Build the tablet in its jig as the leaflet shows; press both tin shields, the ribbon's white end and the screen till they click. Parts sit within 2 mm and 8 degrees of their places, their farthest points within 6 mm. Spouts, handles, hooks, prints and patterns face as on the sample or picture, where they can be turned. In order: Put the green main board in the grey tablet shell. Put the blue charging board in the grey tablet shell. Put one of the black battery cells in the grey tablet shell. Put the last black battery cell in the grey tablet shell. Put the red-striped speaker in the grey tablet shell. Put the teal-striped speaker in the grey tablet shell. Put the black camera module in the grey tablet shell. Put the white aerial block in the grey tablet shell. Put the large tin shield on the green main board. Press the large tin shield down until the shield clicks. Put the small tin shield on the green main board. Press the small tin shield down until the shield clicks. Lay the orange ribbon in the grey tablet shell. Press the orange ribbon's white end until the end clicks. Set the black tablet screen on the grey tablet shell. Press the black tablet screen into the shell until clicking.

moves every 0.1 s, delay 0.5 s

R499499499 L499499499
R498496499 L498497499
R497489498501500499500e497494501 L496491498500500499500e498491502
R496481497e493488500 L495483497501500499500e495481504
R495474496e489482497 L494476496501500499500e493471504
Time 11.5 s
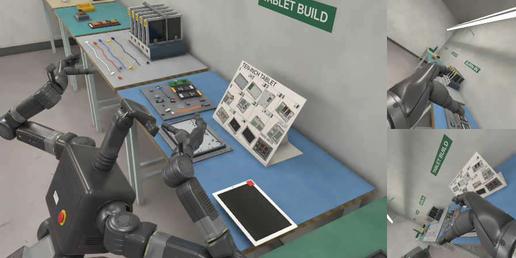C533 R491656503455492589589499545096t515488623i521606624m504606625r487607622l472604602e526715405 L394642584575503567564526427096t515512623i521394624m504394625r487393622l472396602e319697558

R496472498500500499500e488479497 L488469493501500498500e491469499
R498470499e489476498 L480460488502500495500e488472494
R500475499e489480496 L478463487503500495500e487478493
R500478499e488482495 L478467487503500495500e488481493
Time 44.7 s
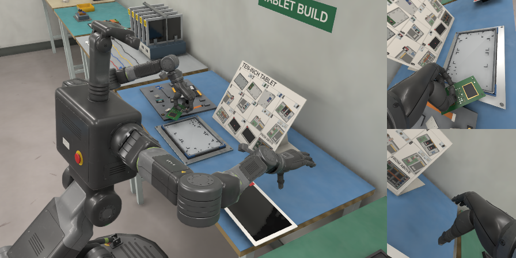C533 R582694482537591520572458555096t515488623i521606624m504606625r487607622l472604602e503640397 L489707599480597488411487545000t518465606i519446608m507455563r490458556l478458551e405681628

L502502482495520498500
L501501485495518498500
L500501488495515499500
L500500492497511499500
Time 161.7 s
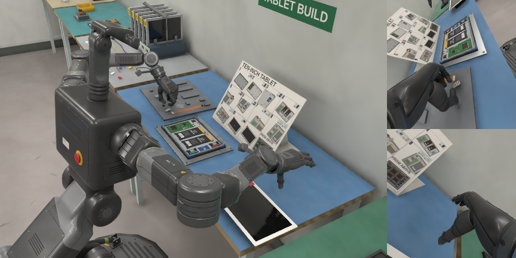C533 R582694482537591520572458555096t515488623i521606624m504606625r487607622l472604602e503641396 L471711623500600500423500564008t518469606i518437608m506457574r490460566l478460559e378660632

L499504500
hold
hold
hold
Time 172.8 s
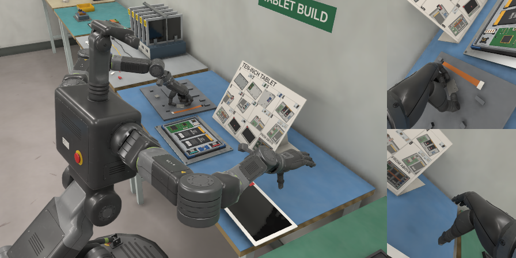C533 R582694482537591520572458555096t515488623i521606624m504606625r487607622l472604602e503641396 L485718634500600500400500500025t517481606i516425608m507456574r490460566l479461560e384660633

Li500505500
Li500505500
Lt500501500i500501500
Lt500498499i500502499m500500499r500500499l500500499
L499500500t500496498i500503498m500500497r500500497l501500497
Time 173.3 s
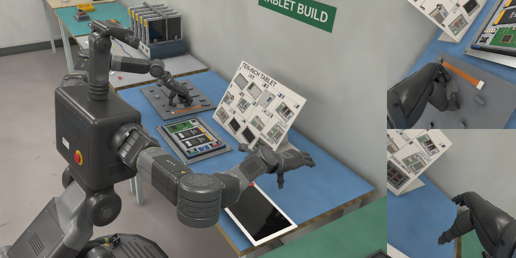C533 R582694482537591520572458555096t515488623i521606624m504606625r487607622l472604602e503641396 L485718634500600500400500500020t517478607i517430608m507456574r490460566l479461560e384660633

L499501499t501495498i501504498
Lm500500497r500500497
L499501500t500496499i501506499m500500497r500500497l500500497
L499501500m500500497
Lm500500497r500500497
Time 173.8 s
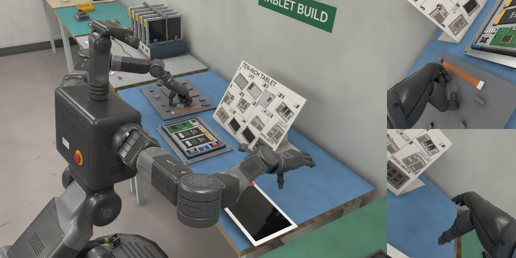C533 R582694482537591520572458555096t515488623i521606624m504606625r487607622l472604602e503641396 L485718634500600500400500500019t517477607i517431608m507456573r491460565l479461559e384660633

Lm500500497l500499498
hold
Lm500500497r499499498
hold
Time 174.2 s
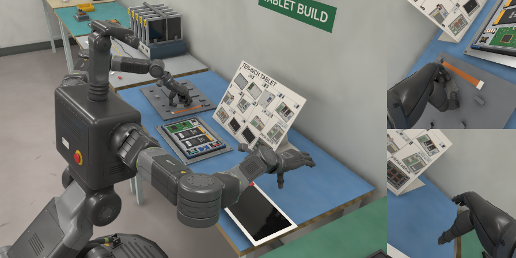C533 R582694482537591520572458555096t515488623i521606624m504606625r487607622l472604602e503641396 L485718634500600500400500500019t517477607i517431608m507456569r491460561l479461555e384660633

Lm500499499l500499499
L499499500
L499498500r500498499
L499496500
L499492500
L499487499500501499500
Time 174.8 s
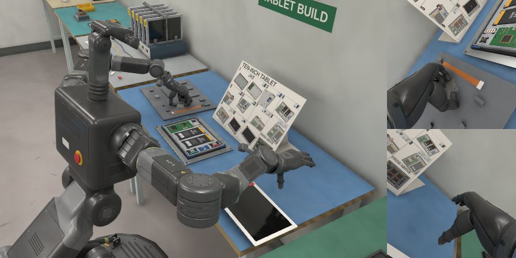C533 R582694482537591520572458555096t515488623i521606624m504606625r487607622l472604602e503641396 L485718634500600500400500500019t517477607i517431608m507456565r490459558l478460553e384660633

L498483497502503498500
L497482493504506496500
L496484488507510493500
L496486483509513491500
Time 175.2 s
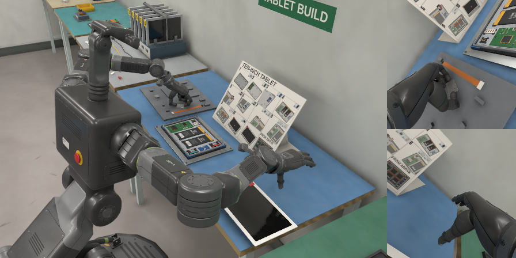C533 R582694482537591520572458555096t515488623i521606624m504606625r487607622l472604602e503641396 L485717634500600500400500500019t517477607i517431609m507455565r490458557l478459552e384659633

L495487479510514491500
L495489475509515492500
L495491471508517493500
L495493467507518495500
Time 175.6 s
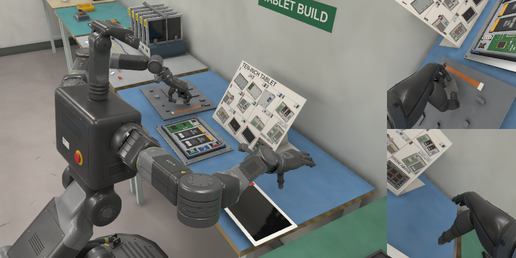C533 R582694482537591520572458555096t515488623i521606624m504606625r487607622l472604602e503641396 L485711632506600505400505508019t517477607i517431609m507455565r490458557l478459552e381658632

L494495464505518498500
L494498462504519500500e502497501
L495500461503520501500e508496501
L495501461502519503500
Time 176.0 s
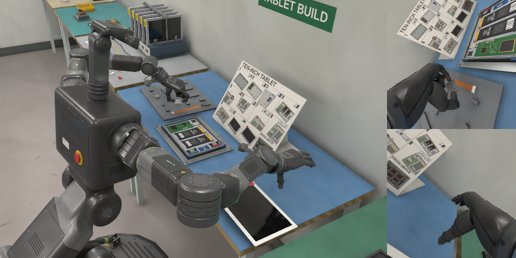C533 R582694482537591520572458555096t515488623i521606624m504606625r487607622l472604602e503641396 L484707623519597515406514530019t517477607i517431609m507455565r490458557l478459552e375658631

L495502462501519505500
L496505465500518507500
L498506470499516510500
L499508476498514512500
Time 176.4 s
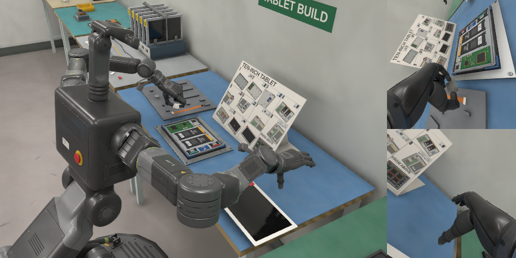C533 R582694482537591520572458555096t515488623i521606624m504606625r487607622l472604602e503641397 L482706608525595516417513555019t517477607i517431609m507455565r490458557l478459552e376658632

L499509480498513514500
L499510483498513515500
L500510486498512515500
L500509489497510514500
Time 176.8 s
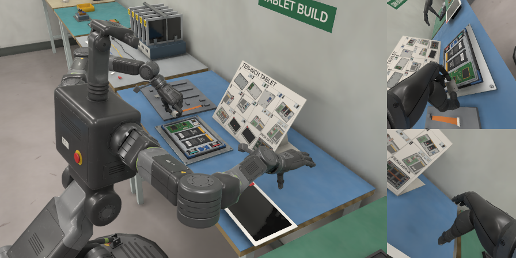C533 R582694482537591520572458555096t515488623i521606624m504606625r487607622l472604602e503641396 L480707593519597511432505573019t517477607i517431609m507455565r490458557l478459552e384658632

L500506493498507510500
L499503496499504505500e512497499
L498500499500501502500
hold
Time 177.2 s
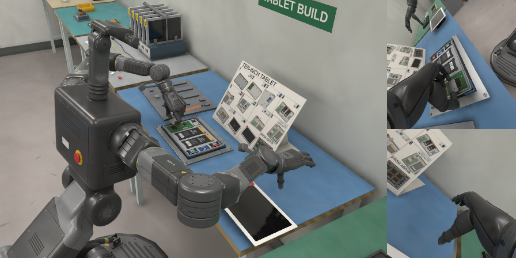C533 R582694482537591520572458555096t515488623i521606624m504606625r487607622l472604602e503641396 L480712586501600507447495584019t517477607i517431609m507455565r490458557l478459552e397658632

hold
L499500500
hold
hold
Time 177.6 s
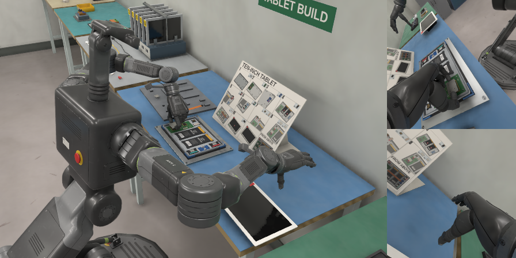C533 R582694482537591520572458555096t515488623i521606624m504606625r487607622l472604602e503641397 L480714584492600505453492588019t517477607i517431609m507455565r490458557l478459552e403657632

hold
L499500500
hold
hold
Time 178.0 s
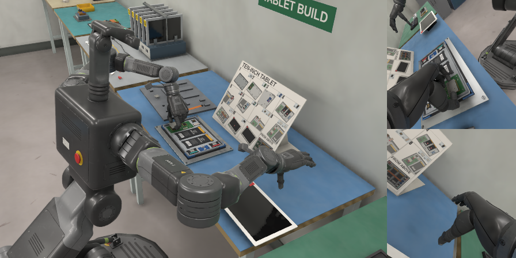C533 R582694482537591520572458555096t515488623i521606624m504606625r487607622l472604602e503641396 L480714584491599505453491588019t517477607i517431609m507455565r490458557l478459552e403657632

hold
L499501500500500499500
L498502500501500498500
L498503500501500498500
L498503500501500498500
L498503500
hold
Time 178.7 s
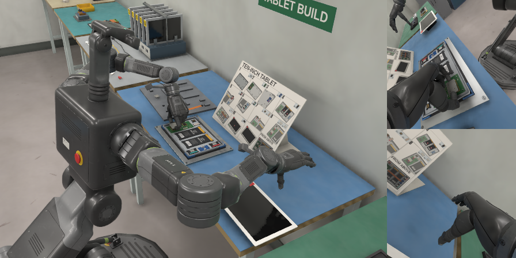C533 R582694482537591520572458555096t515488623i521606624m504606625r487607622l472604602e503641396 L480714584491600505453491588019t517477607i517431609m507455565r490458557l478459552e403658632

L499500500
hold
hold
hold
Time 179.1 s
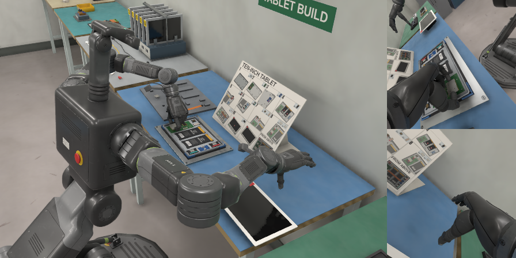C533 R582694482537591520572458555096t515488623i521606624m504606625r487607622l472604602e503641396 L480716584494600506453492588019t517477607i517431609m507455565r490458557l478459552e402658632

Lt500498499i501503498
Lt500501500i500501500
Li500499500
Lt500502500i500498500
Lt500503500i500497500
Li499496500m500501504r500500502l500501502
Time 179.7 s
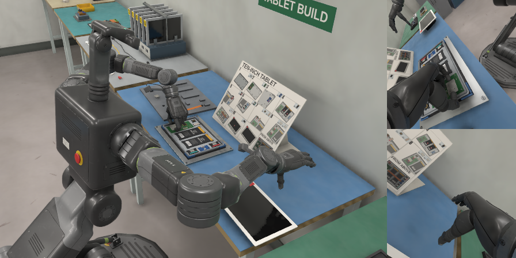C533 R582694482537591520572458555096t515488623i521606624m504606625r487607622l472604602e503641396 L480716584494600506453492588019t517477607i517431609m507455565r490458557l478459552e402658632

Lt499501500m500500506r500500504l500500503
Li499498499m500501507l500501503
L499498500m500500505r500500504
L499495500m500500503r500503504l500500502
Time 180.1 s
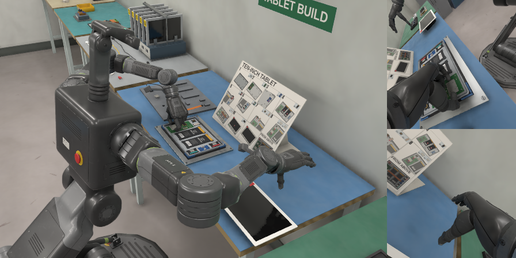C533 R582694482537591520572458555096t515488623i521606624m504606625r487607622l472604602e503641396 L480716584494600506453492588022t517479607i517429608m507455565r490458557l478459552e402658632

L499493501m500500502r500502504l500500502
L499493501r500501503
L498495500l500500502
L498497500r500500501
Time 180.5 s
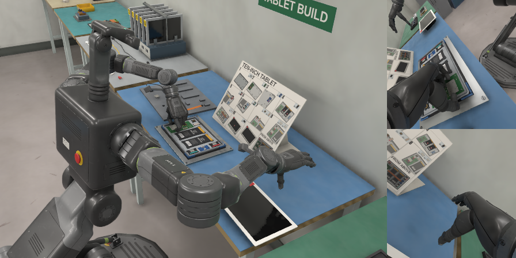C533 R582694482537591520572458555096t515488623i521606624m504606625r487607622l472604602e503641396 L480716584494600506453492588024t516480607i516426608m507456572r490458561l478460555e403658632

L499498500l501500501
hold
L499499500l501501501
hold
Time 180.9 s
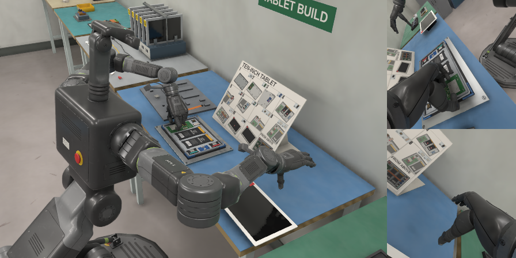C533 R582694482537591520572458555096t515488623i521606624m504606625r487607622l472604602e503641396 L480714584494600506453492588024t516480607i516426608m507456574r490460566l478460558e402658632

hold
hold
L498499500
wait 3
L499499501499500499500t501494499i500505500
L500499501498500498500
L500500502498500498500i501505500
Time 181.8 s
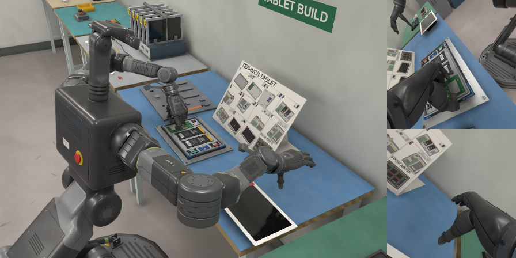C533 R582694482537591520572458555096t515488623i521606624m504606625r487607622l472604602e503641396 L479713584494600506453492588024t516480607i516426608m507456574r490460566l479461559e402658632

L500500502498500498500i501505500
L500500502498500498500i500505500
L499500501498500498500t500499500i500505500
L499501501497500498500t500498500i500505500
L499501501497500497500t501497500i501505500
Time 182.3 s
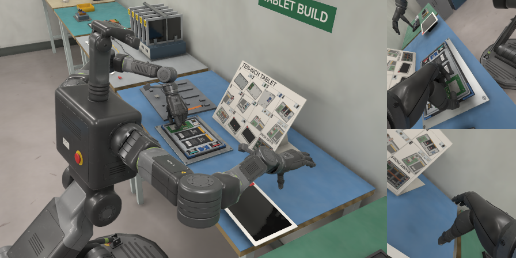C533 R582694482537591520572458555096t515488623i521606624m504606625r487607622l472604602e503641396 L480713584496600504453494588017t517475606i517431608m507456574r490460566l479461559e401658632

L500502501t501496500i501505500
L499503501t501496500i501505500
L499504500t500496500i500505500
L499504500t500496500i500505500
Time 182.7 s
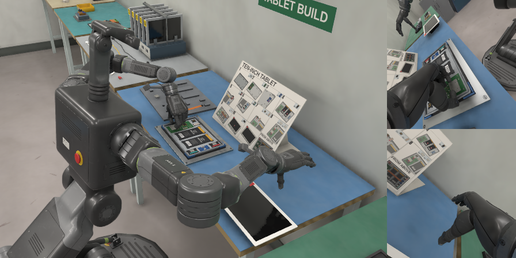C533 R582694482537591520572458555096t515488623i521606624m504606625r487607622l472604602e503641396 L480714584498600502452497588013t517474606i518436608m507456574r490460566l479461559e400659632

L499502500t500496500i501505500
Lt500496500i501505500
Lt500496500
Lt500497500i500502500
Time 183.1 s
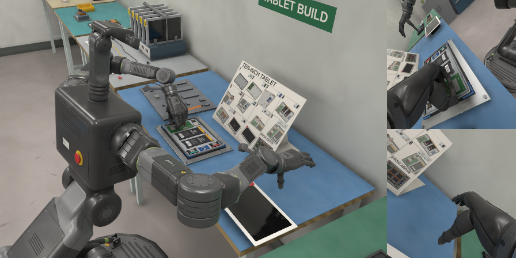C533 R582694482537591520572458555096t515488623i521606624m504606625r487607622l472604602e503641396 L480715584500600500452500588004t518469606i519443608m507456574r490460566l479461559e399661632

Lt500497500
L498502501t500496500
L499504500t500496500
L499507500t500495500
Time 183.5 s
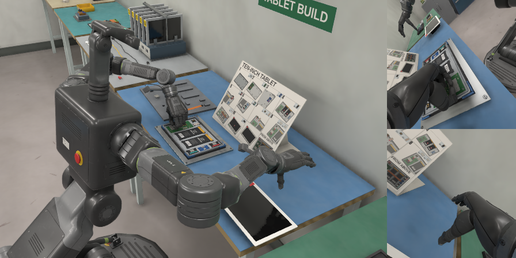C533 R582694482537591520572458555096t515488623i521606624m504606625r487607622l472604602e503641396 L481716584500600500452500588000t518464606i520448608m507456574r490460566l479461559e399662632

L499510500t500499499i500501500
L498512501t500498498i500503498m500500498r500500498l500500499
L498514501t501495497i501506498m500500497r500500497l500500497
L498514502m500500497l501500497
Lm500500497r500500497
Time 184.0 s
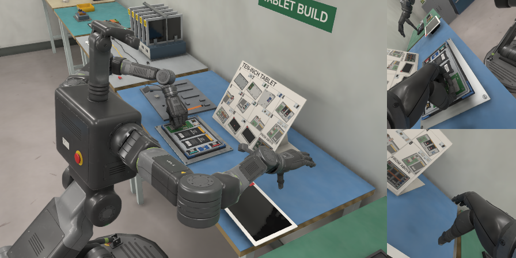C533 R582693482537591520572458555096t515488623i521606624m504606625r487607622l472604602e503641396 L481716584501600500452500588000t518461606i519449607m507456574r490460566l479461559e399662632

Lm500500497r500500497l501499498
Lm500500497l500500498
Lm500500497r500500497l500500498
L500500501500500500500t500495499i500504500l500500498
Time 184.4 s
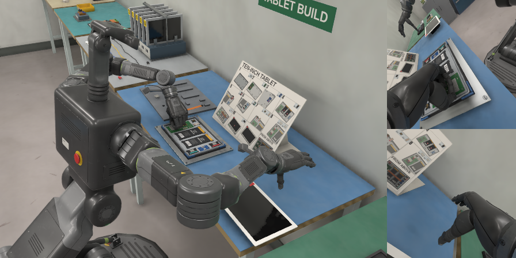C533 R582694482537591520572458555096t515488623i521606624m504606625r487607622l472604602e503641396 L481717584501600499452501588000t518461604i520449605m507456572r490460564l479461558e399663632

L498500502501501501500t500499500i499500501m499500500r500499500l501500500
L497499502t500506502i499491502m500500505r500500502l500500502
L497494501t500511502i498485502m500500506r499499505l500501505
L498487500t500511502i498484502m500500505
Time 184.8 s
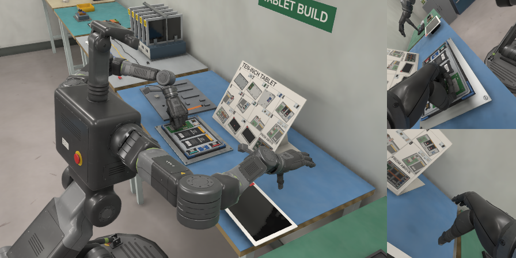C533 R582694482537591520572458555096t515488623i521606624m504606625r487607622l472604602e503641396 L481717584501600499452501588000t518460604i520449605m507456568r490460561l479460555e399663632

L498481501501498498500t499509502r500499503l500500504
L497479503501496496500t499504500i499497500m500500502r500500502
L495482507503492492500t500501499
L493486510504489488500m500500501
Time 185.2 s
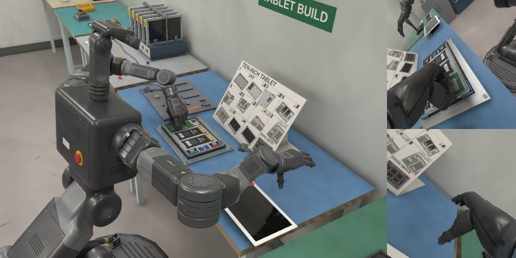C533 R582694482537591520572458555096t515488623i521606624m504606625r487607622l472604602e503641397 L480716585500600500453500588001t518465606i519442607m507456571r490460562l479461556e399662632

L491489512505487486500
L491489513504487486500e463495498
L491490516504487487500e462495497
L490490518504487487500
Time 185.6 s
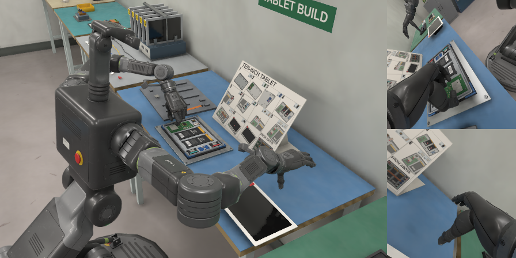C533 R582694482537591520572458555096t515488623i521606624m504606625r487607622l472604602e503641396 L480709586505600502448501585014t517473607i517433608m506457574r490459566l479461560e395659633

L489491520503486488500
L489491522503485488500
L488493525502484489500
L487495528502483490500
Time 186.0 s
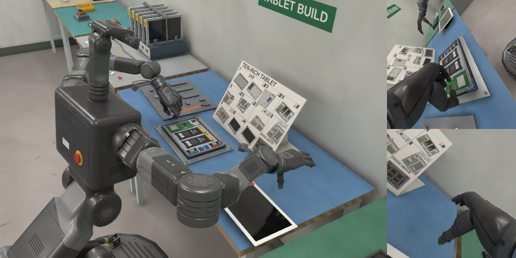C533 R582694482537591520572458555096t515488623i521606624m504606625r487607622l472604602e503641397 L478704592523597511434507575013t517473606i517433608m506457574r490460566l478461560e380657632

L486497531500482493500
L486498534499482495500
L486499536498482496500
L485500537497481497500
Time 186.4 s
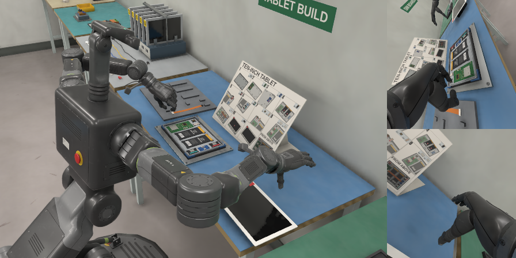C533 R582693482537591520572458555096t515488623i521606624m504606625r487607622l472604602e503641397 L474701601535591521422516560013t517473606i517433608m506457574r490460566l478461560e365658629

L485500537497480497500
L486500537497481497500
L486501537496481497500
L487502536495481498500
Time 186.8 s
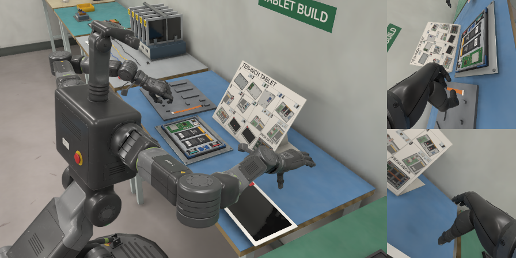C533 R582693482537591520572458555096t515488623i521606624m504606625r487607622l472604602e503641397 L469700614536588529411524539013t517473606i517433608m506457574r490460566l478461560e354659624

L488503533494482499500
L489505532492483501500
L490507529490484503500
L491508526489485504500
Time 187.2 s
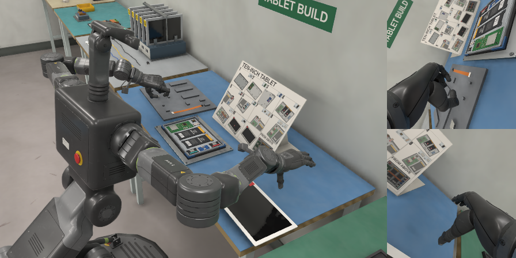C533 R582693482537591520572458555096t515488623i521606624m504606625r487607622l472604602e503641397 L463700627532588534405528516013t517473606i517433608m506457574r490460566l478461560e348660621

L493508523488485504500
L493509521488486505500
L494509520488486505500
L495509518488487506500e514497508
